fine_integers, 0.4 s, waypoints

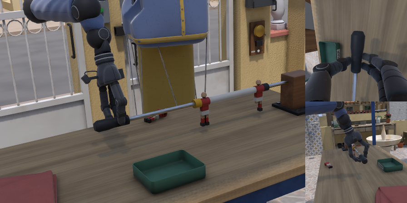R 1011 -317 922, 34 13 -93, -87 -32 -37, 23, tips 0 -23 175, 15 23 178, -15 23 178. Camera 2247 -327 1378, -95 9 -31, 12 99 -7
101106,-31683,92240,-23056,16118,-3007,2311,0,-2253,17496,1517,2308,17761,-1517,2308,17769

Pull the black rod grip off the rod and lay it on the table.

102043,-34394,92291,-23049,16114,-3039,865,0,1445,15457,1517,-856,16351,-1517,-1006,16257
